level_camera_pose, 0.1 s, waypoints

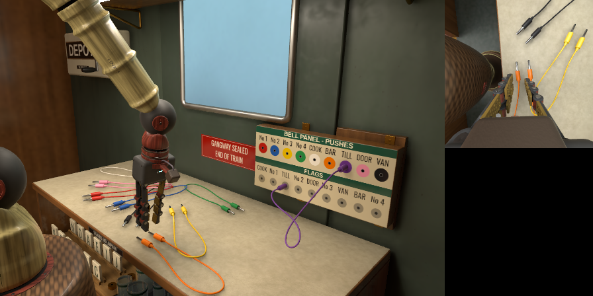R -185 401 814, -15 98 15, 72 0 70, 28. Base. Camera 486, 0 25 97, 100 -1 0
R454600454485598515572500570028 B500500500

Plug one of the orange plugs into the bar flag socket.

R453609453486598516572499569028
